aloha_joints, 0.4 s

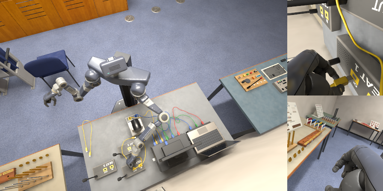R joints 53 53 -3 121 20 -113 22, 412 -471 314, 47 -2 -88, 61 -72 34, 18, tips 15 24 124, 15 70 126, 6 44 74, -10 40 66, -21 39 59. L joints 62 73 -97 83 39 -30 -29, 651 355 81, 61 53 -59, -60 79 10, 2, tips 18 -35 124, 16 -60 125, 7 -45 63, -10 -43 56, -22 -42 51. Torso joints 550. Base. Camera 594 429 1477, -40 -14 -90, -32 95 0
[1.085, 1.279, -1.687, 1.449, 0.687, -0.519, -0.514, 0.03, 0.018, -0.035, 0.124, 0.016, -0.060, 0.125, 0.007, -0.045, 0.063, -0.010, -0.043, 0.056, -0.022, -0.042, 0.051, 0.922, 0.927, -0.048, 2.104, 0.348, -1.979, 0.383, 0.18, 0.015, 0.024, 0.124, 0.015, 0.070, 0.126, 0.006, 0.044, 0.074, -0.010, 0.040, 0.066, -0.021, 0.039, 0.059, 0.550, 0.000, 0.000, 0.000]

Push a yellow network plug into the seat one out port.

[1.079, 1.280, -1.710, 1.435, 0.696, -0.499, -0.542, 0.00, 0.018, -0.054, 0.117, 0.019, -0.039, 0.117, 0.007, -0.045, 0.063, -0.011, -0.042, 0.056, -0.022, -0.042, 0.051, 0.922, 0.927, -0.048, 2.104, 0.348, -1.979, 0.383, 0.19, 0.015, 0.024, 0.124, 0.015, 0.070, 0.126, 0.006, 0.044, 0.074, -0.010, 0.041, 0.066, -0.021, 0.039, 0.059, 0.550, 0.000, 0.000, 0.000]
